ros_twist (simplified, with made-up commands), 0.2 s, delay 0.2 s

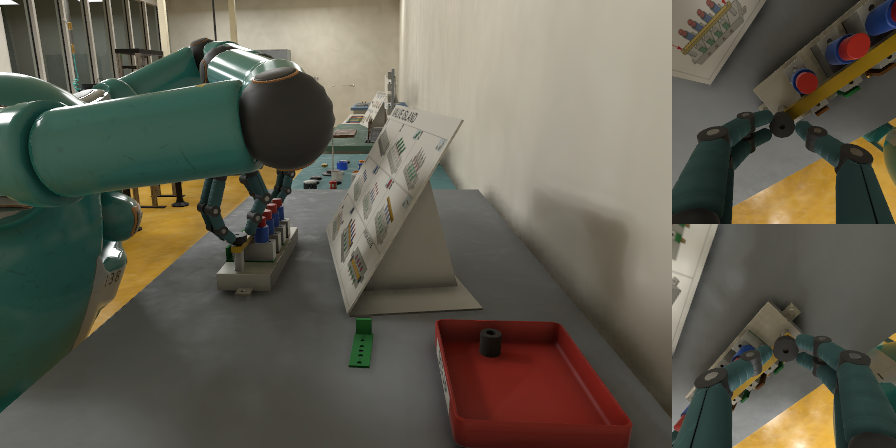R 339 -61 96, 0 1 -100, -87 -49 -1, 26, tips 0 -22 145, 12 21 147, -12 21 147. L 407 160 96, 0 0 -100, -85 -53 0, 25, tips 0 21 145, 12 -20 147, -12 -21 147. Base. Camera 322 -855 317, 21 94 -27, 98 -22 -2

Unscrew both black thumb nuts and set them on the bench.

right_twist: {linear: {x: -0.001, y: -0.003, z: 0.002}, angular: {x: 0.02, y: 0.03, z: -2.22}}
right_gripper: {position: 0.026}
right_thumb: {thumb_x: 0.000, thumb_y: 0.000, thumb_z: 0.000}
right_index: {index_x: 0.000, index_y: 0.005, index_z: 0.000}
right_middle: {middle_x: 0.000, middle_y: 0.006, middle_z: 0.000}
left_twist: {linear: {x: 0.001, y: 0.005, z: 0.000}, angular: {x: -0.01, y: 0.00, z: -2.22}}
left_gripper: {position: 0.027}
left_thumb: {thumb_x: 0.000, thumb_y: 0.010, thumb_z: 0.001}
left_index: {index_x: 0.000, index_y: -0.005, index_z: 0.001}
left_middle: {middle_x: 0.000, middle_y: -0.006, middle_z: 0.001}
cmd_vel: {linear: {x: 0.000, y: 0.000}, angular: {z: 0.00}}
